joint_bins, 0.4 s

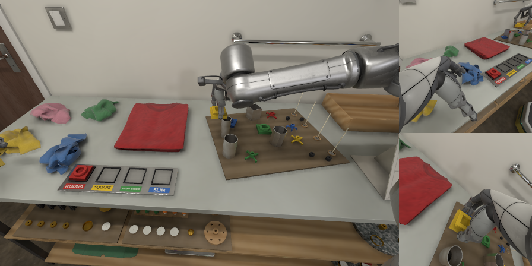R joints 89 70 -88 122 56 -72 92, 664 -230 175, 2 -1 -100, 98 -19 3, 51, tips 13 16 134, 26 83 135, 7 83 135, -11 46 60. L joints 42 64 -7 70 104 -92 -14, 640 490 147, -26 -42 -87, -85 53 0, 104, tips 9 10 133, 25 -112 135, 7 -113 135, -11 -113 131. Torso joints 629. Base. Head -15 40. Camera 138 -21 537, 74 -20 -64, -26 -97 0

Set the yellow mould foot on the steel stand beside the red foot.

132 83 125 128 121 100 170 89 128 128 128 128 128 128 128 128 128 128 128 128 128 128 128 128 128 128 128 255 128 128 128 128 128 128 128 128 128 128 128 128 127 128 128 128 128 128
